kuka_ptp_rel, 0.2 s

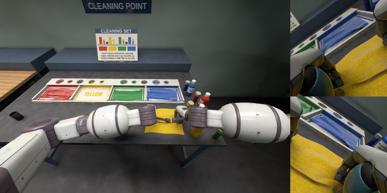R joints 93 63 -102 130 24 -68 88, 574 -219 19, 0 0 -100, 100 -6 0, 9, tips 23 48 150, 30 79 154, 6 77 153. L joints 74 31 -79 121 18 -91 79, 581 -38 19, 0 -1 -100, -100 5 0, 5, tips 23 -49 150, 30 -73 153, 6 -77 153. Torso joints 471. Base. Head 0 46. Camera 201 0 633, 70 0 -72, 0 -100 0

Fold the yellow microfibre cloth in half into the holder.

R: GRIP(0.9)
R: SET_index({index_x 0.5, index_y -1.1, index_z 0.0})
R: SET_middle({middle_x 0.0, middle_y -1.3, middle_z -0.1})
L: GRIP(0.6)
L: SET_thumb({thumb_x -0.9, thumb_y 0.9, thumb_z 0.0})
